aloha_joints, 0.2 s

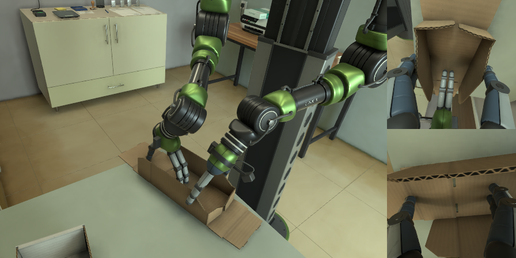R joints -29 2 71 -33 -95 -55, 402 -111 15, 1 1 -100, 4 100 1, 126, tips 0 -79 143, 12 76 145, -12 76 145. L joints -23 -13 94 -7 -39 -146, 408 49 69, 0 -28 -96, 100 2 -1, 123, tips 0 71 147, 12 -69 148, -12 -69 149. Torso joints 826. Base. Camera 861 320 592, -67 -49 -56, -64 76 9
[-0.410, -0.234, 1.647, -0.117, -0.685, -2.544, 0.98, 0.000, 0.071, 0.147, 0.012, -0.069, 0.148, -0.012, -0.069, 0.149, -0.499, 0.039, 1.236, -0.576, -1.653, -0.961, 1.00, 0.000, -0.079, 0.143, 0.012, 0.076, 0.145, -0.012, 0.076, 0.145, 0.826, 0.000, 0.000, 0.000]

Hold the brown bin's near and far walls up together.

[-0.455, -0.222, 1.659, -0.141, -0.705, -2.485, 0.86, 0.000, 0.066, 0.149, 0.012, -0.069, 0.147, -0.012, -0.066, 0.150, -0.523, 0.049, 1.220, -0.597, -1.691, -0.948, 0.99, 0.000, -0.071, 0.146, 0.012, 0.071, 0.147, -0.012, 0.071, 0.147, 0.826, 0.000, 0.000, 0.000]
